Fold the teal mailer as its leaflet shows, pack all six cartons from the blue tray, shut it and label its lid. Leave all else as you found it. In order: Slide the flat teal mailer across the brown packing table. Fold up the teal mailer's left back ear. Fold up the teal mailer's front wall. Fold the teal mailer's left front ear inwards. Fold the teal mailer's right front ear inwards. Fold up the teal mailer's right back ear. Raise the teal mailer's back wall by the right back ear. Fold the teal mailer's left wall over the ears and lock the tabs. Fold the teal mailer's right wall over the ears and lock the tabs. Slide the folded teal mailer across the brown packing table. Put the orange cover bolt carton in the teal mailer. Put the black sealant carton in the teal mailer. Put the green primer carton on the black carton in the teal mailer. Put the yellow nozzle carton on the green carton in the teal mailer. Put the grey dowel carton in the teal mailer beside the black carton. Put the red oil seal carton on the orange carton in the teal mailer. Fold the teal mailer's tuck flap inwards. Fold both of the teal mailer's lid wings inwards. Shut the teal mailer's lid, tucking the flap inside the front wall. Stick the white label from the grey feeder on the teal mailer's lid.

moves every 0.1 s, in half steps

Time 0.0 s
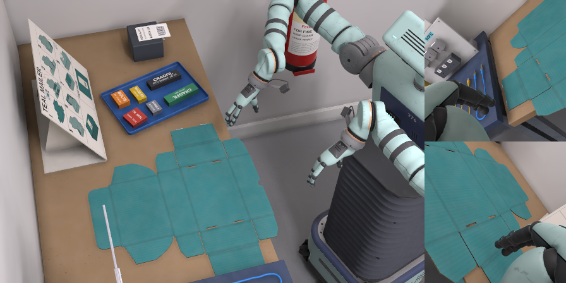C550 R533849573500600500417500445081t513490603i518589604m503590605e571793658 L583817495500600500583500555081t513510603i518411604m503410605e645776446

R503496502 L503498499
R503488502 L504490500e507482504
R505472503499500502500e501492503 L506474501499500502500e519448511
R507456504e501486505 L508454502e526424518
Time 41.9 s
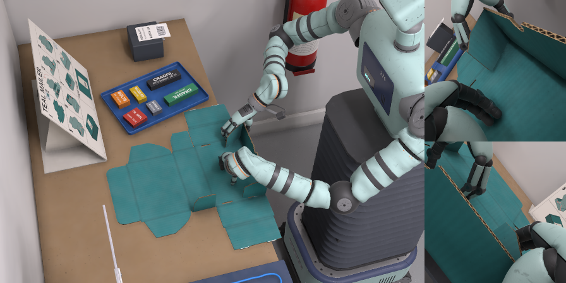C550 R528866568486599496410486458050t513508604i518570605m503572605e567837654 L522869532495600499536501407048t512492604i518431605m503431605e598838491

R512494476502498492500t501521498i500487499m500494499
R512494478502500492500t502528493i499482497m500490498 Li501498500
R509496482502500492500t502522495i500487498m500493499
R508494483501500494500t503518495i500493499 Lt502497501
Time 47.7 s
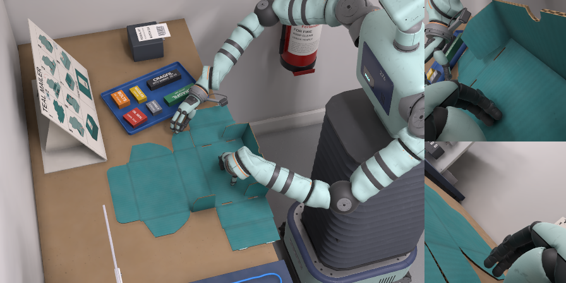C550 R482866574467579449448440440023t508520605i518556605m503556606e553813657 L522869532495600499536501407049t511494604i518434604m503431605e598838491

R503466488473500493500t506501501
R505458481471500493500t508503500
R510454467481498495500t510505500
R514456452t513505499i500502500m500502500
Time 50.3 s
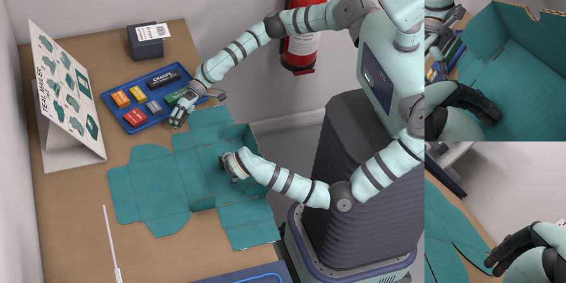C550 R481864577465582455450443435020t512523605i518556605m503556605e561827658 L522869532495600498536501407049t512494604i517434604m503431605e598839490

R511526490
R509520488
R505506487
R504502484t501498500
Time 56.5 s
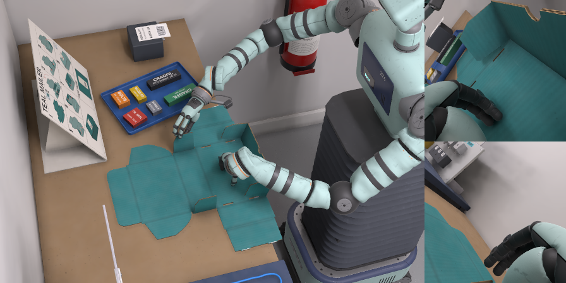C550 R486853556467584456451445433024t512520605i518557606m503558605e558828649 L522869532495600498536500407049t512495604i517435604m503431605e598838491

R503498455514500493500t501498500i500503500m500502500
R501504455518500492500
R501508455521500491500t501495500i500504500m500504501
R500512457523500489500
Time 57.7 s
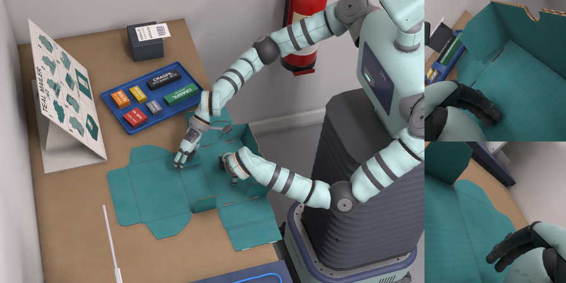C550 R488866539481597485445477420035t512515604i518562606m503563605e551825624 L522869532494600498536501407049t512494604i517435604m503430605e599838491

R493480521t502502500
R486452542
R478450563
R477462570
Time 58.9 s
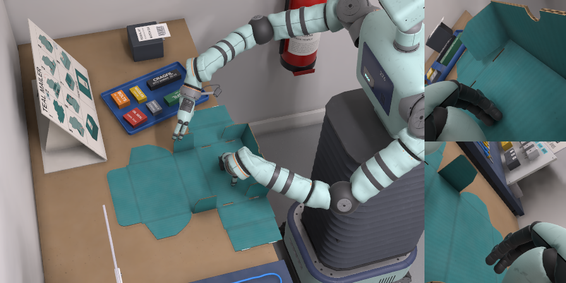C550 R484848554473595487483482403029t513518605i518560605m503560605e546815637 L522869532495600498536500407049t512494604i517435604m503431605e599838491

R501500504510466511500
R501500504510468511500
R501502504510468511500
R503502505510468511500
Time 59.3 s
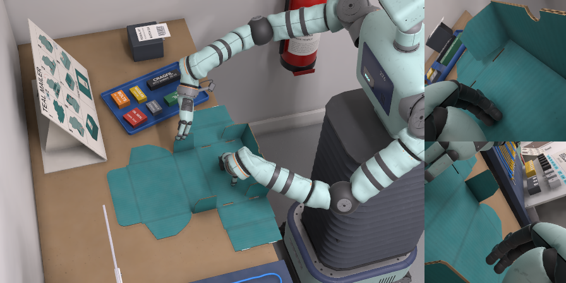C550 R484849555468594486509489401030t513518604i518560605m503560605e546814635 L522869532495600498536500407049t512494604i517435604m503431605e599838491

R503500505510468511500
R501500502510470511500
R500500500507482506500
hold
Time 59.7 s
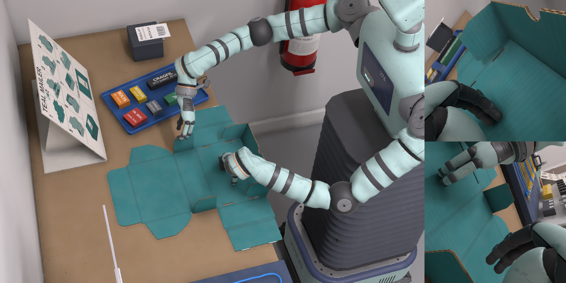C550 R484849556465593486527495404030t513518604i518560605m503560605e545813632 L522869532495600498536500407049t512494604i517435604m503431605e599838491

hold
R500498502500500500500
hold
R500508502t500505500i500496500m500495500
R500526502
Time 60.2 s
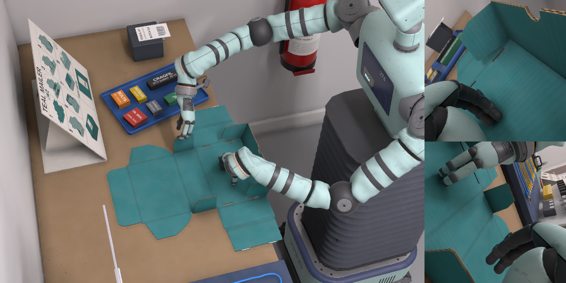C550 R484850556465593486527495404028t513519604i518560605m503559605e545813632 L522869532495600498536500407049t512494604i517435604m503431605e599838491

R499536504t500505500m500495500
R499540504t500504500i500496500m500496500
R500530502t500503500
Rt499500500i500501500m500499500
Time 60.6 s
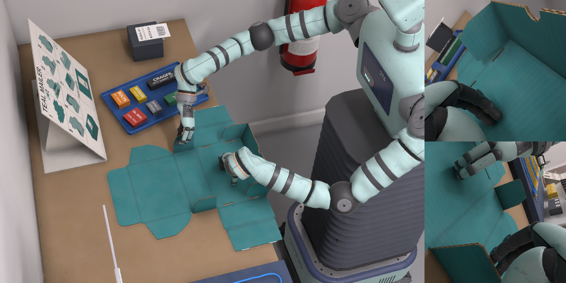C550 R484857557465593486527495404017t513525604i518555605m503554605e546816631 L522869532495600498536500407049t512494604i517435604m503431605e599838491

R500502500t500505499i500498500m500498500
Rt500502500i500499500m500498500
Rt500504500i500496500m500495500
Rt500503500i500496500m500495500
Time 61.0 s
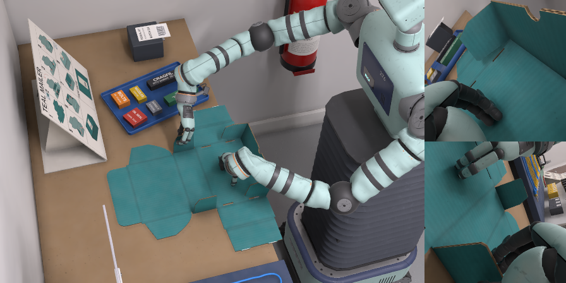C550 R484858557465593486527495404012t513527604i518553605m503551605e547817631 L522869532495600498536500407049t512494604i517435604m503431605e599838491

Rt500504500i500496500m500495500
Rt500504500i500496500m500495500
Ri500496500m500495500
Rt500504500i500496500m500495500
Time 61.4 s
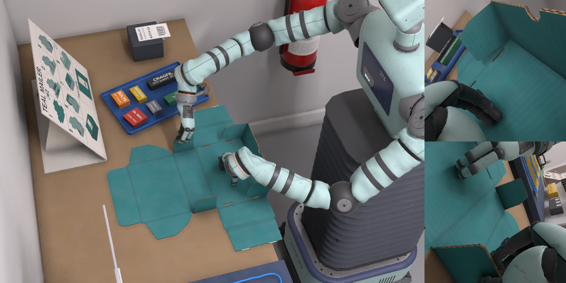C550 R484858557465593486527495404003t513531604i518548605m503545606e547817631 L522869532495600498536500407049t512494604i517435604m503431605e599838491

Rt500499500i500495500m500500499
Ri500495500
Rt500504499i500498500m501497499
Rt501511497i499497498m501494499
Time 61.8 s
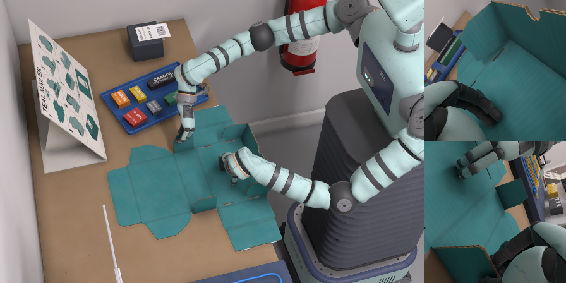C550 R484858557465593486527495404001t513530605i518544606m503544605e547817631 L522869532495600498536500407049t512494604i517435604m503431605e599838491

Rt501517494i499493496m500493498
Rt501518493i499492495m500493496
Ri499492496m500492496
hold
hold
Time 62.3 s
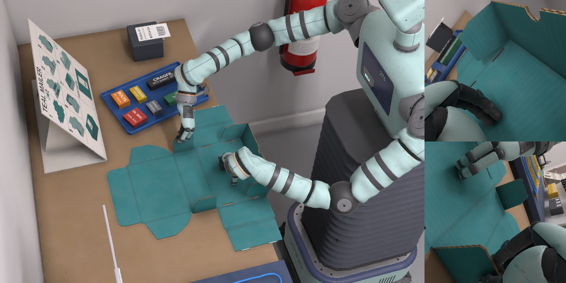C550 R484858557465593486527495404000t512533604i517543604m502543606e547817631 L522869532495600498536500407049t512494604i517435604m503431605e599838491

R518486502496500507500
R538476505492500515500
R549478510490500516500
R554486513490502516500
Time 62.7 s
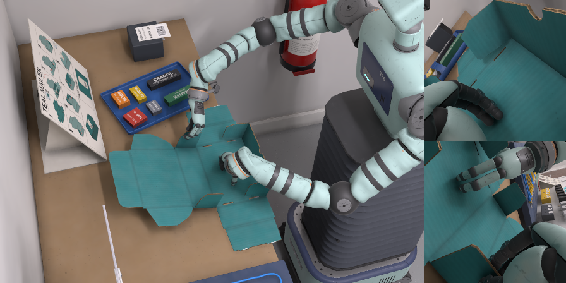C550 R492854558455587481527493404000t511532604i517543604m502543606e550820641 L522869532495600499536501407049t513494604i519434604m503431605e599838491

R556492514490502516500
R556502514488500516500
R554512513488500516500t504517494i500494498m502492496
R552522513490500516500
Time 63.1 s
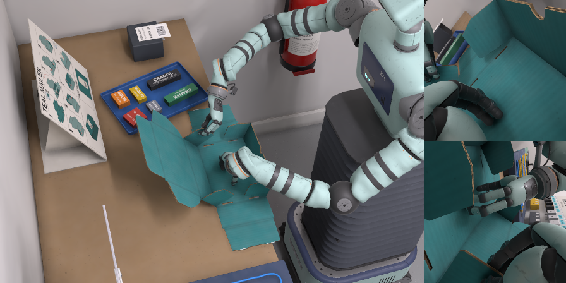C550 R503855561444578474527488405000t510533604i517544604m503544606e558826653 L522869532495600499536501407049t513494604i519434604m503430605e599838491

R549532512490502514500
R541536510490502514500
R523528506t507516494i500492497m501490495
R506514501500500502500
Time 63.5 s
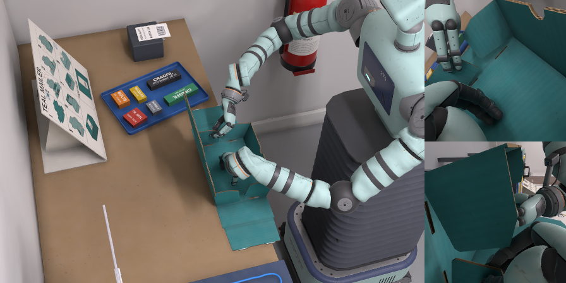C550 R510859563437572471528485405000t510533604i517544605m503544606e567833659 L522869532495600499536501407049t513494604i518434604m503430605e598838491

hold
hold
R504510501496504509500
R512514503492508523500t507514495i500494497m501491495
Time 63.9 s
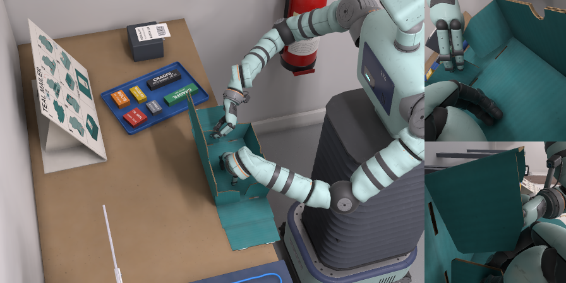C550 R511860563432567470527485405000t510533604i517544605m503544606e569835659 L522869532495600499536501407049t513494604i519434604m503430605e598838491

R516516504490510524500
R513516505491510520500t507513495
R508518502497504505500i499495498
R504524499503500486500t507513495i499496498
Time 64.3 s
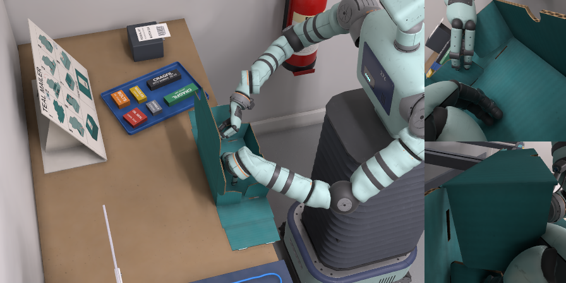C550 R513862564425559470524483404000t510532604i518543604m503544606e578842659 L522869532495600499536501407049t513494604i519434604m503430605e598838491

R500530498507498479500t508513495i499497499
R499534496507496479500
R497536495508496477500t504513495i500495498m501494497
R497534497507498479500
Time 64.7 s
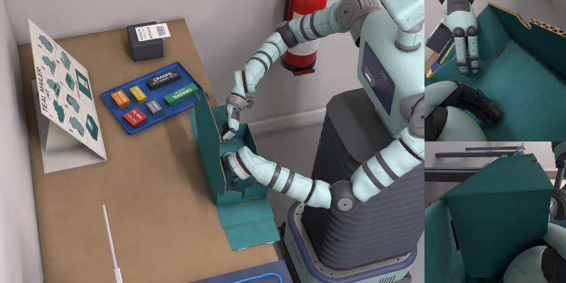C550 R513866563437573472523483404000t509533604i518544605m503544606e572838659 L522869532495600499536501407049t512493604i518433604m503430605e598838491

R496528499
hold
R498522501502500500500
hold
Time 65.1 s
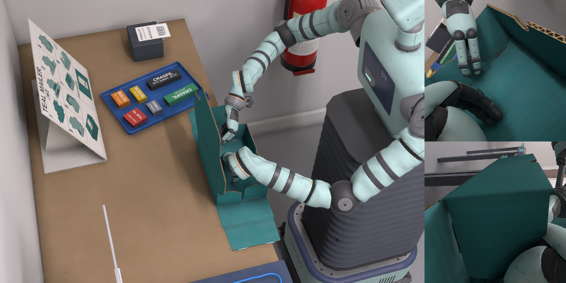C550 R513867563440575473523484404000t508534603i518544605m503544606e570837658 L522869532495600499536501407049t512493604i518433604m503430605e598838491

hold
L503480497500502500500e500502498
L507442498500504500500t500498501i499497501
R498518501500500502500 L509412496500504500500t500502500i500496500m500497500
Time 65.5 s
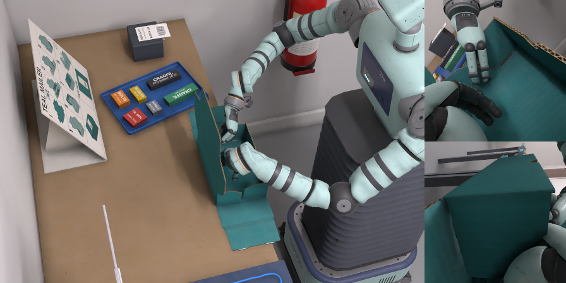C550 R513867563440576473523484404000t508534603i518544605m503544606e570837658 L523861531495600499534500406048t512491604i518431605m503430605e598838490

R500518502 L517404490502504500500t500502500i500497500m500498500
L531410475505498503500t500506500i500493500m500493500
L542424457509488506500
L547452452514480510500m500496500e552522455
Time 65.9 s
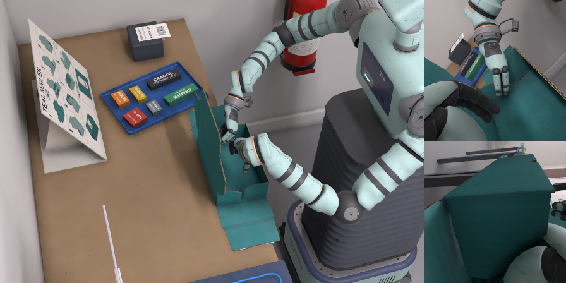C550 R513867563440576473523483404000t508534603i518544605m503544606e570837659 L530844525490599503539506408060t512497604i518424605m503424605e599834480

L547476452520476511500i500499500e569542470
L547490452522474512500
L546496454521472513500
L544498455521472513500
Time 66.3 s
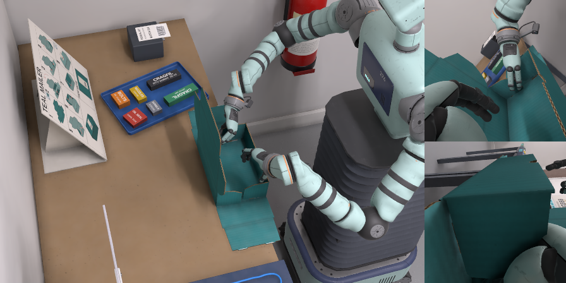C550 R513867563440576473523484404000t508534603i518544605m503544606e570837659 L540842515478596515555525421062t512498604i518423605m503423605e616844474

L543500457521472513500e586546509
L546500456521472513500e586546519
L545500458521472515500e586540525
L543502457521474515500e586536536
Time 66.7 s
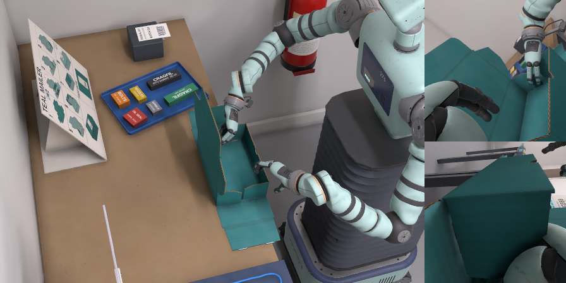C550 R513867563440576473523484404000t508534603i518544605m503544606e570837659 L549841506462589524566544439062t512498604i518423605m503423605e636854477

L543508459521474515500e583534547
L541518461519474517500e584532562
L538526462518474521500e581526571
L535538465517476523500e587516565
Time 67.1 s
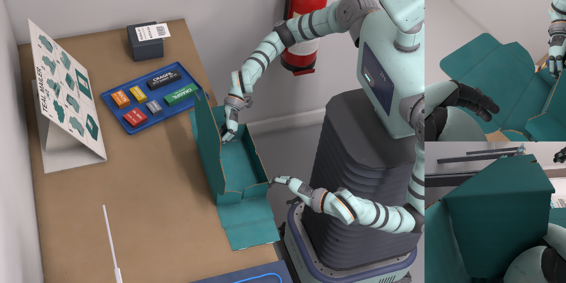C550 R513867563440575473523484404000t508534603i518544605m503544606e570836658 L558845497445579528568562460062t512498604i518423605m503423605e654860490

L533550467515478524500e590506553
L530560468512478528500e583498549
L528566472512478528500e571494548
L528572472510478527500e552494548
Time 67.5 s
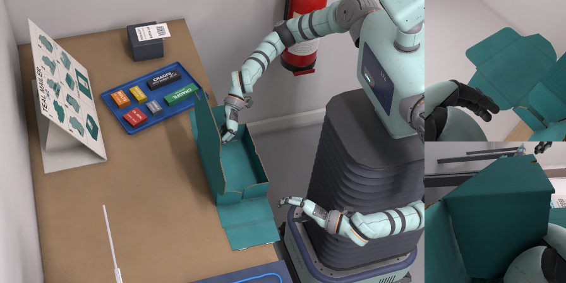C550 R513867563440575473523484404000t508534603i518544605m503544606e570837658 L564859490426562525558578478062t512498604i518423605m503423605e672860501

L526574471509478529500e531496551
L525574473509478529500e508500551
L523568475508480527500e493502546
L514540485504486517500e492504525
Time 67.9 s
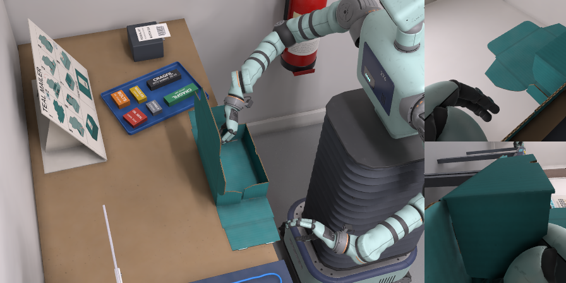C550 R513867563440575473523484404000t508534603i518544605m503544606e570836658 L569873484412544516543590492062t512498604i518423605m503423605e675860512

L503510495e496502507
hold
hold
L500498502
hold
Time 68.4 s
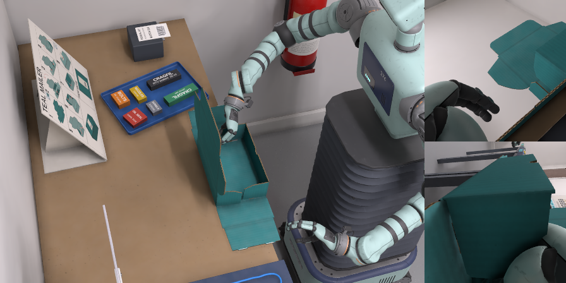C550 R513867563440575473523484404000t508534603i518544605m503544606e570837658 L569874484411543515542590493062t512498604i518423605m503423605e675860513

L498498501
hold
hold
hold
L496540501502500507500
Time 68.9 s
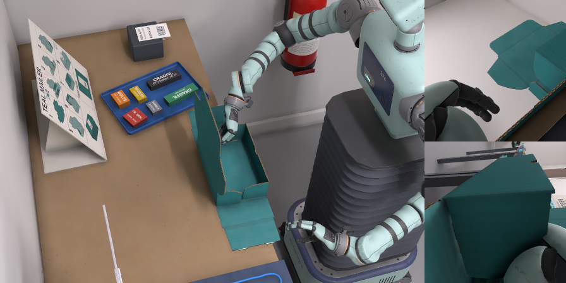C550 R513867563440575473523484404000t508534603i518544605m503544606e570837658 L569874484411543515542590493062t512498604i518423605m503423605e674860513

L489576501503502513500
L474566504502502515500
L461538507502500515500
L455504507502502507500
